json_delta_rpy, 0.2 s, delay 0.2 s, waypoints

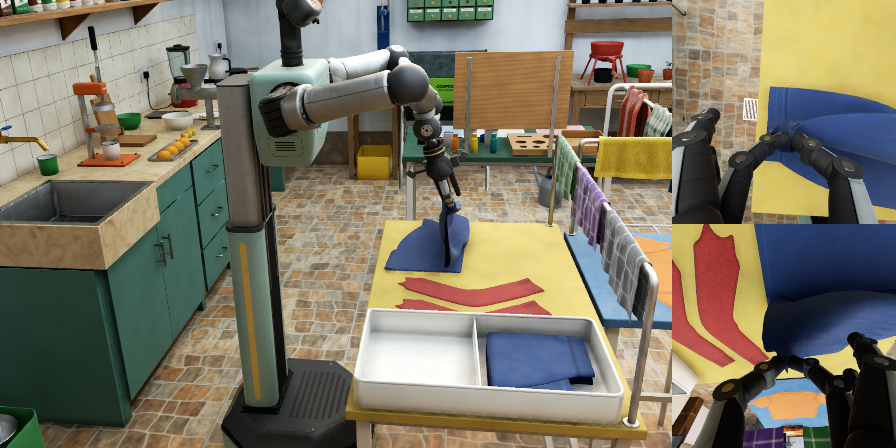R 504 -61 210, 31 -1 -95, 1 100 0, 0, tips 0 -7 143, 23 78 145, 0 11 145, -23 77 145. L 503 257 126, 28 1 -96, 0 -100 -1, 0, tips 0 17 144, 23 -78 145, 0 0 145, -23 -87 141. Base. Camera 461 -1856 869, -15 91 -37, 99 15 -4

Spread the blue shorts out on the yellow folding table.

{"right": {"position": {"x": 7.1, "y": -0.4, "z": -3.6}, "rotation": {"roll": -0.2, "pitch": 0.1, "yaw": -0.1}, "thumb": {"thumb_x": 0.0, "thumb_y": 26.4, "thumb_z": -17.9}, "index": {"index_x": 0.0, "index_y": -0.6, "index_z": 0.0}, "middle": {"middle_x": 0.0, "middle_y": -42.7, "middle_z": -32.7}, "ring": {"ring_x": 0.0, "ring_y": 0.7, "ring_z": -0.1}}, "left": {"position": {"x": 6.2, "y": -0.6, "z": -3.5}, "rotation": {"roll": 0.0, "pitch": 0.4, "yaw": 0.0}, "thumb": {"thumb_x": 0.0, "thumb_y": -32.1, "thumb_z": -18.3}, "index": {"index_x": 0.0, "index_y": 0.4, "index_z": 0.2}, "middle": {"middle_x": 0.0, "middle_y": 41.0, "middle_z": -36.9}, "ring": {"ring_x": 0.0, "ring_y": -1.7, "ring_z": -0.8}}, "base": {"forward": 2.2, "left": 0.2, "turn_left": 0.0}}
